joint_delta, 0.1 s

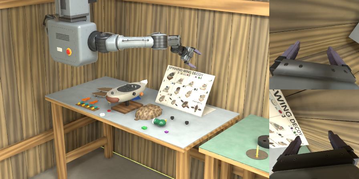R joints 100 64 -110 90 -35 -35 -155, 692 -491 1160, 78 -30 -55, 57 -5 82, 94. L joints 102 63 -122 95 -13 -44 -166, 700 464 1162, 88 31 -37, -42 11 -90, 94. Torso joints 763. Base. Camera -1668 -2050 1941, 70 64 -34, 67 -74 -1

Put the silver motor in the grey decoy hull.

R510470530483307599593500 L501508525559373525592460 T503
